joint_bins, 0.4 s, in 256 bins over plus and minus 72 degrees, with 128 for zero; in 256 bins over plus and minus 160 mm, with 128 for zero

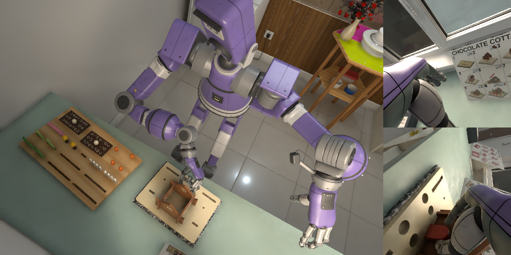R joints 69 27 -82 124 5 -65 -3, 415 70 65, 67 -8 -74, 10 99 -1, 18, tips 15 24 124, 15 70 125, 6 45 68, -10 41 61. L joints 100 69 -32 109 62 -114 50, 463 399 397, 0 0 -100, -86 -50 0, 96, tips 15 12 123, 21 -106 124, 4 -106 125, -13 -107 122. Torso joints 436. Base. Camera 802 145 1057, -55 -16 -82, -47 87 14

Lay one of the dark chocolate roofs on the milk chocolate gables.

129 128 129 131 130 125 128 51 128 128 128 128 128 128 128 128 131 128 127 132 128 128 128 128 128 128 128 255 128 128 128 128 128 128 128 128 128 128 128 128 128 128 128 128
